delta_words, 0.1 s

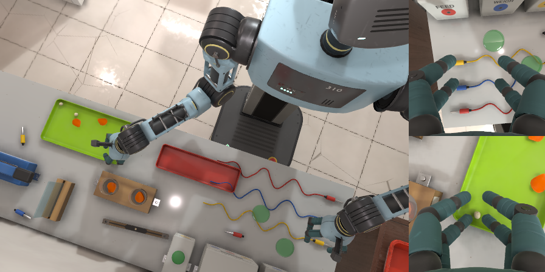R -293 1088 168, -50 87 -1, -2 0 100, 14, tips 19 -15 131, 19 15 131, -19 15 131, -19 -14 131. L 347 990 -103, -16 93 -34, -91 0 41, 53, tips 18 35 131, 19 -34 131, -19 -34 131, -19 35 131. Base. Camera 1136, 1 98 20, 100 -1 0

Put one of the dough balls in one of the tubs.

R left 2 down 16 tipaway 0 close 8t500504501i500495500m500496501r500505500 L right 0 open 1t500500500i500499500m500500500r500501500 B500500500
